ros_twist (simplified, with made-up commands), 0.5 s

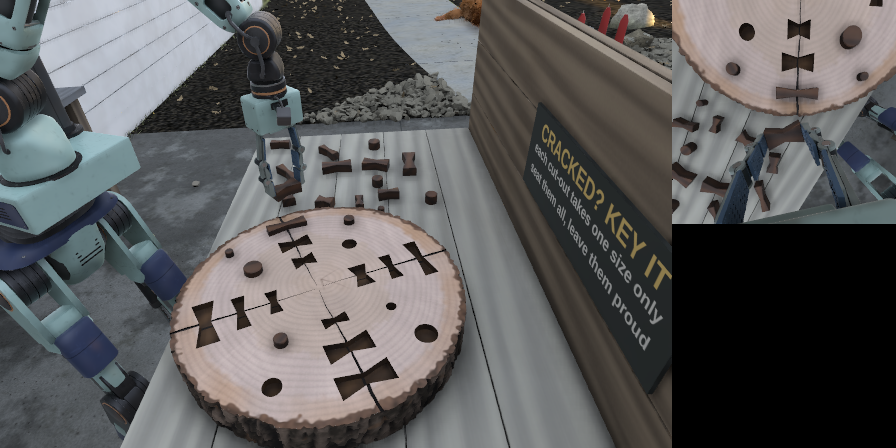R 463 202 137, -1 0 -100, -48 -88 1, 58. Base. Camera 903 -437 574, -37 72 -59, 91 40 -8

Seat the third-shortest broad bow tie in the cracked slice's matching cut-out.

twist: {linear: {x: 0.116, y: -0.165, z: -0.031}, angular: {x: 0.00, y: 0.00, z: -0.46}}
gripper: {position: 0.049}
cmd_vel: {linear: {x: 0.000, y: 0.000}, angular: {z: 0.000}}
